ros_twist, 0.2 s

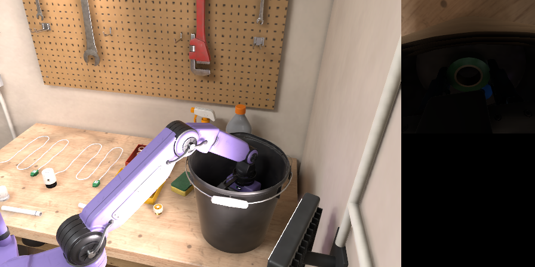R 604 46 43, -5 -2 -100, 31 -95 0, 60. Camera 98 -539 796, 45 73 -52, 85 -52 0

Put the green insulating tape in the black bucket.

twist: {linear: {x: 0.003, y: 0.001, z: -0.077}, angular: {x: 0.00, y: 0.00, z: 0.00}}
gripper: {position: 0.050}
